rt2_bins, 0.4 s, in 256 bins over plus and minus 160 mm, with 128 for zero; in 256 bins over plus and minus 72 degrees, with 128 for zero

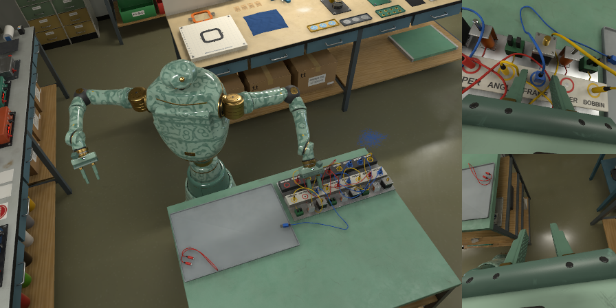R 460 -375 241, 57 41 -71, 58 -81 0, 40. L 244 669 62, 62 33 -71, 48 -88 1, 40. Base. Camera 1334 618 1640, -61 -20 -77, -20 97 -9

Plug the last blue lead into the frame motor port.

0 128 128 128 128 128 128 163 113 117 163 125 128 130 163 128 128 128
